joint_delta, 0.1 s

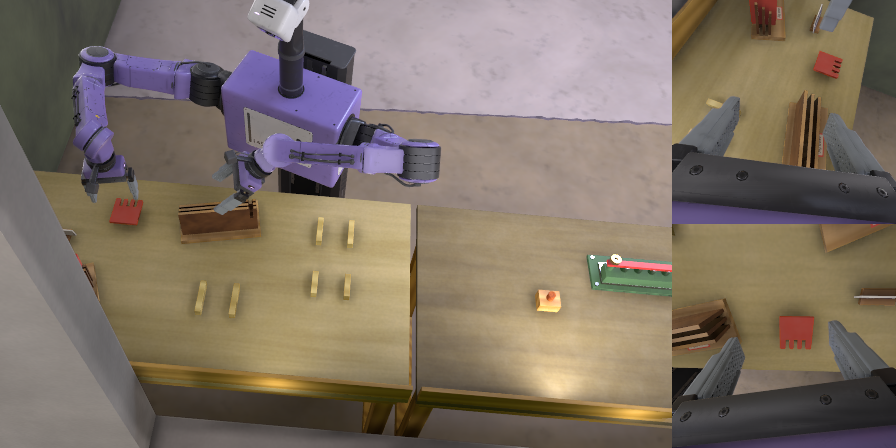R joints 110 73 87 113 59 124 -33, 444 -314 212, 2 5 -100, 51 -86 -3, 94. L joints 144 37 69 137 83 41 40, 355 -50 271, 40 -60 -69, -85 -53 -2, 94. Torso joints 709. Base. Camera 1199 557 1666, -53 -18 -83, -41 91 6

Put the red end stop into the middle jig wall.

R470458455454445570471500 L541636529522633588312501 B500500500
